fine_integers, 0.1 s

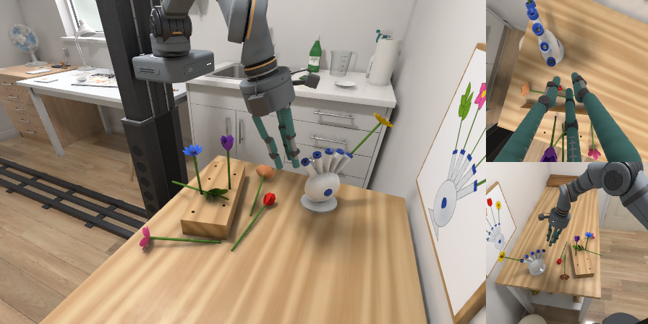R 625 -330 172, 31 12 -94, 86 -45 22, 29. Base. Camera 733 -818 464, -35 78 -52, 91 41 0
62537,-32966,17185,25750,16099,5034,2943,0,0,0

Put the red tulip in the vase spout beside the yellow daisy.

61305,-34426,15485,27349,14284,3990,2946,4,-3,0
